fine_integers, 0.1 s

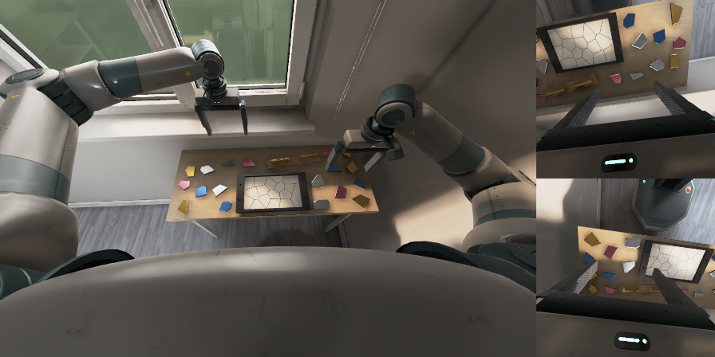R 436 -293 270, 0 1 -100, 0 100 1, 128. L 607 136 281, 0 1 -100, 0 100 1, 128. Base. Camera 121 -11 802, 47 -1 -88, -2 -100 -1
43638,-29304,27007,-1,-31394,-102,12800,60723,13577,28072,-1,-31389,-112,12800,0,0,0

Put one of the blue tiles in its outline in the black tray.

43603,-28916,27129,6,-31395,-47,12800,60697,13982,28054,4,-31393,-57,12800,-178,3531,28
